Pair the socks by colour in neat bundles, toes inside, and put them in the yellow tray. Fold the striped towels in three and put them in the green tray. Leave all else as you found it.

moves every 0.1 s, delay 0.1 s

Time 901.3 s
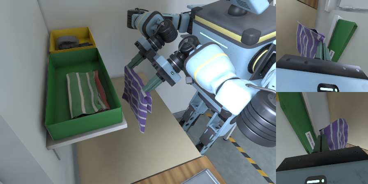C541 R491599406427562471558578523002e497573490 L507597366427562471443421477002e573569309

R496467500498500506500 L496467500498500507500
R495461500497500507500 L494461500497500507500
R494459500498500507500e503477502 L493459499497500507500
R493455500498500507500e504475502 L492455499497500507500
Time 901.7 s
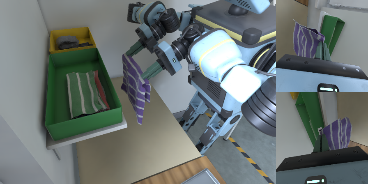C541 R489582406422553469550585520002e498565491 L504581366421553468451415481002e574560311

R493454499497500507500e504478502 L492454499497500507500
R492455499497500507500e505479501 L492455500498500507500
R492456499498500506500 L492456500498500506500
R491453499498500504500 L491453499498500505500
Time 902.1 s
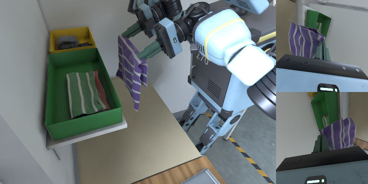C541 R485562405417545467541590517002e500555491 L501561366417544466459410484002e575552313

R490452499499500503500 L489452498499500504500e504477509
R488451498499500503500 L487450497499500503500
R486451496499500503500 L485450497499500503500
R484459495499500503500 L483459496499500503500
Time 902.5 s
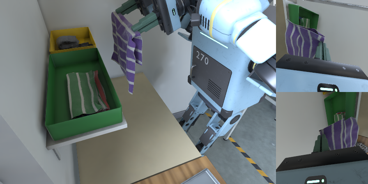C541 R480540404415541466538591515002e503546490 L496539365415540466463408485002e576542318

R482469495499500503500 L481469494499500503500
R478480492499500501500 L477480492500500501500
R473489490500500498500 L473488490501500498500
R469495488501500495500 L469494489502500496500
